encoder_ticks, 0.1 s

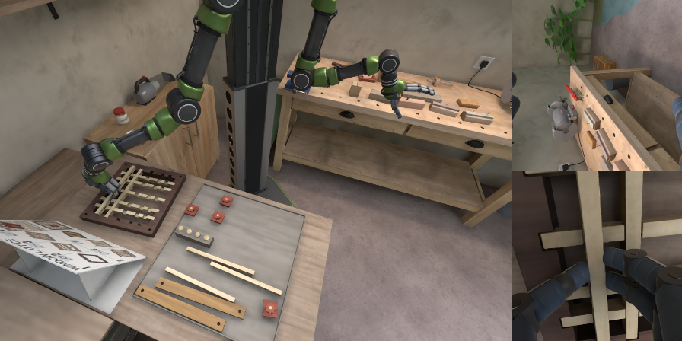R joints 91 20 58 -28 -55 -127, 37 -746 45, 5 9 -99, 67 73 10, 7, tips 0 -13 144, 12 12 146, -12 12 146. L joints 43 -14 132 0 -92 0, 402 520 318, 66 62 -42, -30 -28 -91, 126, tips 0 75 145, 12 -74 147, -12 -74 147. Torso joints 830. Base. Camera 835 -545 882, -56 35 -75, 49 87 4
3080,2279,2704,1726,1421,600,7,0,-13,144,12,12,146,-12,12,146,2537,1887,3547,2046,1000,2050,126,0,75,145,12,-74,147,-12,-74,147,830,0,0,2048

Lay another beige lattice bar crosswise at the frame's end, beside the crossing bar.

3080,2284,2684,1720,1434,609,0,0,14,129,12,-14,134,-12,-14,132,2537,1887,3547,2046,1000,2050,126,0,75,145,12,-74,147,-12,-74,147,830,0,0,2048
